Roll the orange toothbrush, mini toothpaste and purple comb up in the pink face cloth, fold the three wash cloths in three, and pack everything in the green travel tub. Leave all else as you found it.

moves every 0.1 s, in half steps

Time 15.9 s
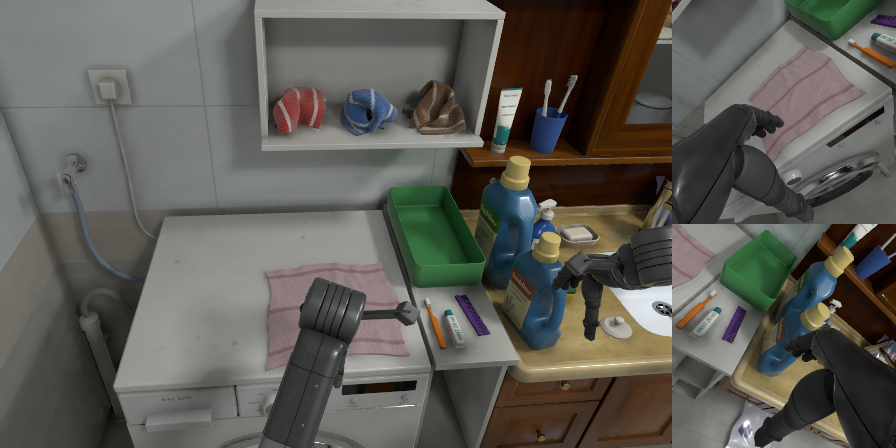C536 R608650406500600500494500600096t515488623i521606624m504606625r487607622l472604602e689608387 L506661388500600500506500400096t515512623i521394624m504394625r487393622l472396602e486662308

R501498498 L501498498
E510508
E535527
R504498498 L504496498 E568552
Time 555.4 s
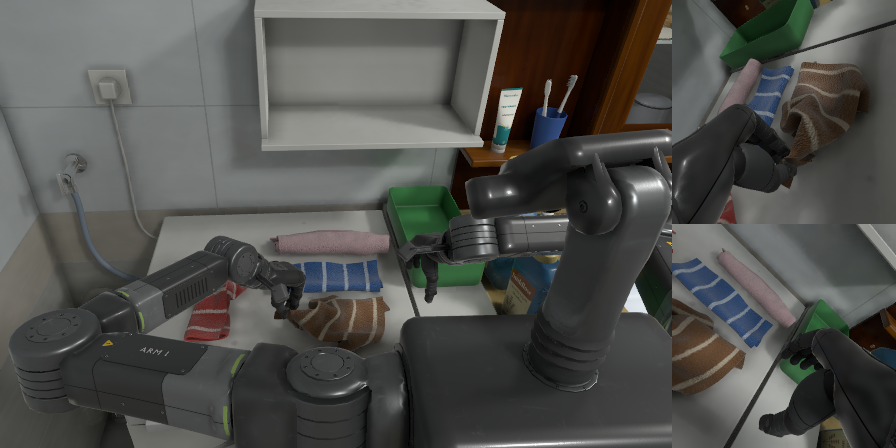C536 R547663436498600508475492596075t515502624i521592625m504592625r487592621l472594607e634621417 L483682432504600504433505426001t513465625i517447626m503450625r488453622l472451610e424622349

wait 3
Lt503470488
hold
L504490499499498502500
L505482497499494502500m502507496
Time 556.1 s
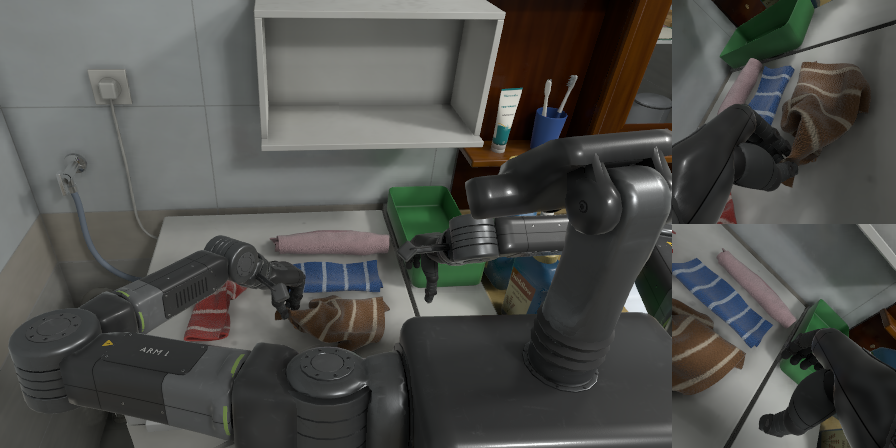C536 R547663436498600508475492596075t515502624i521592625m504592625r487592621l472594607e634621417 L483682432504600503433505426001t515464625i520446627m503450625r488453622l472451610e424622349

L507466498500490500500i499519492
L509454498500484500500
L510444501500480500500m500508496
L513442499500480500500i495517493
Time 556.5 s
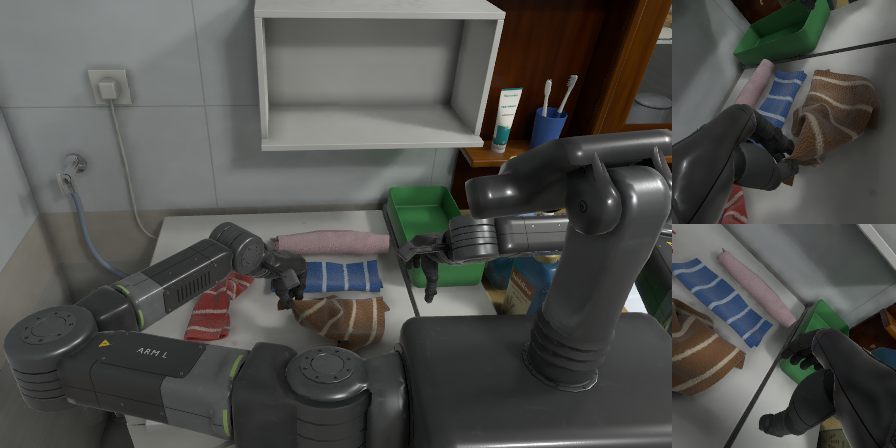C536 R547663436498600508475492596075t515502624i521592625m504592625r487592621l472594607e634621417 L485673432503600504441505419000t516464625i526448626m505450625r488453622l472451610e423620348

L513440499500480500500
L513440499500480500500t503470487i494517493
L513440499500480500500t504470487
L513440499499482502500
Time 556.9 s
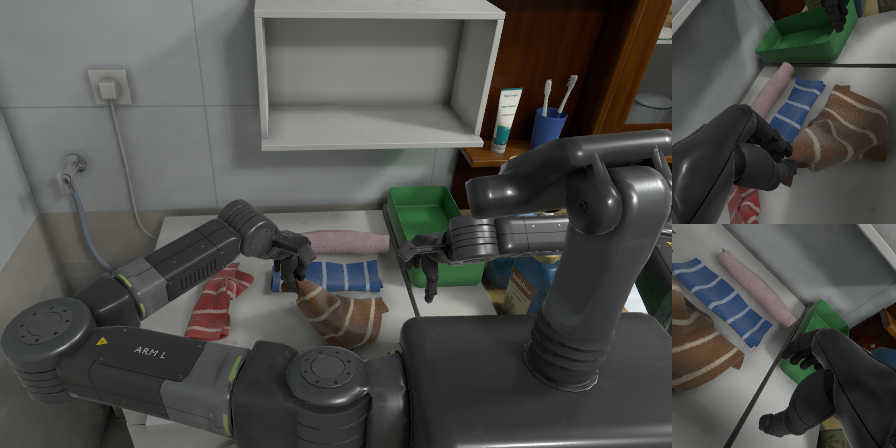C536 R547663436498600508475492596075t515502624i521592625m504592625r487592621l472594607e634621417 L487661432503600504454505411000t513464625i521448626m504450625r488453622l472451610e424618349

L513442499499482502500
L513440499500484500500e506480518
L513440499500484500500m501509496
L513440499500484500500
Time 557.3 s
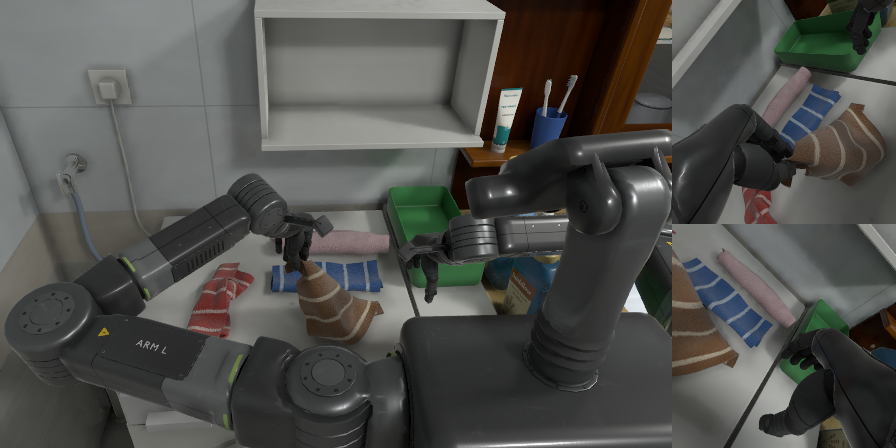C536 R547663436498600508475492596075t515502624i521592625m504592625r487592621l472594607e634621417 L489649432502600504465505406000t513464625i520448626m504450625r488453622l472451610e424615353

L515440500500484500500
L515440500500484500500i499518493
L513444499500486500500
L511448499500488500500
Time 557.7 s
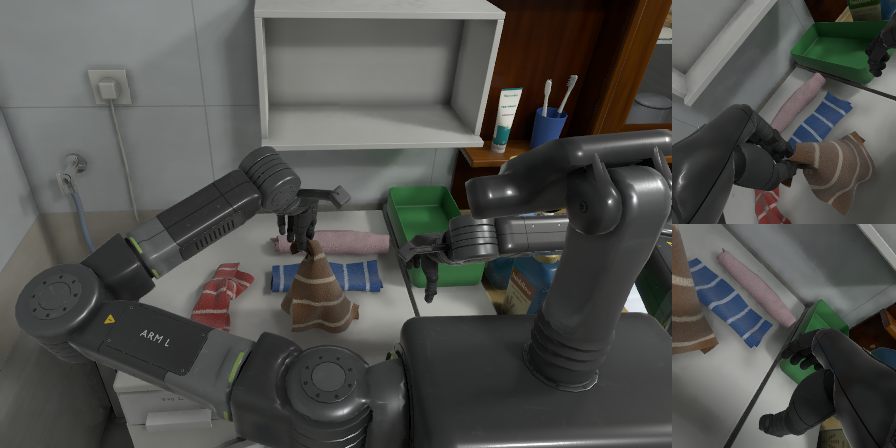C536 R547663436498600508475492596075t515502624i521592625m504592625r487592621l472594607e634621417 L491637433502600505476505403000t513464625i522449626m504450626r488453622l472451610e426611358

L509462498499490502500
L507476498499494502500
L505486497
hold
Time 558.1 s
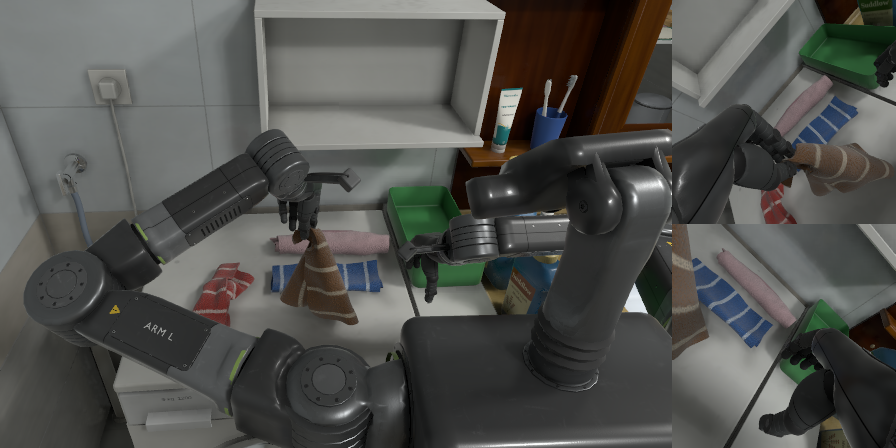C536 R547663436498600508475492596075t515502624i521592625m504592625r487592621l472594607e634621417 L492632433501600504481505402000t513464625i522449626m504450626r488453622l472451610e428609361

L502498499
hold
hold
hold
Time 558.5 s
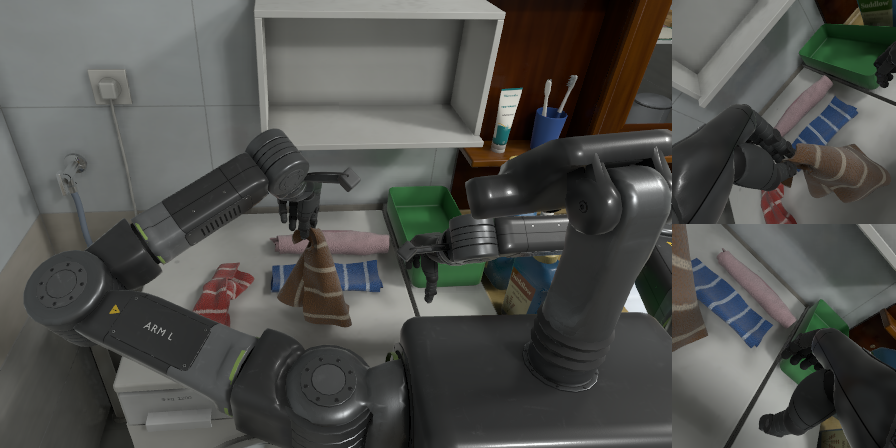C536 R547663436498600508475492596075t515502624i521592625m504592625r487592621l472594607e634621417 L492632433501600504481504402000t513464625i522449626m504450626r488453622l472451610e428609361

hold
L504498499
hold
hold
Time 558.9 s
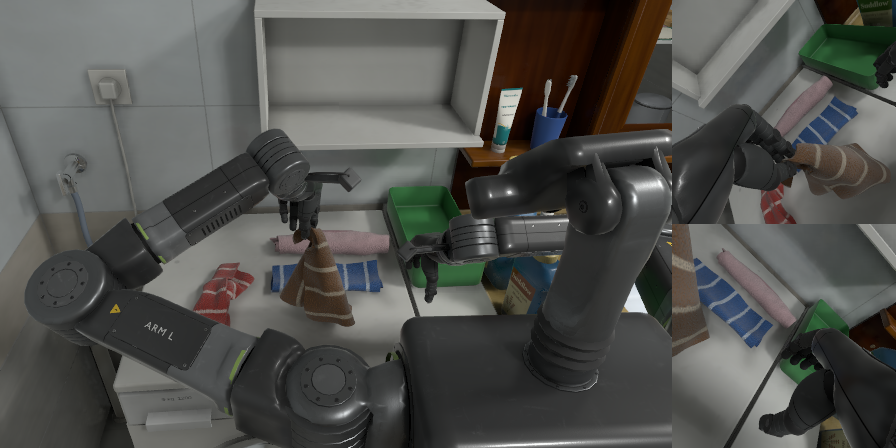C536 R547663436498600508475492596075t515502624i521592625m504592625r487592621l472594607e634621417 L492632433501600504481505402000t513464625i522449626m504450626r488453622l472451610e428609361

hold
hold
hold
hold
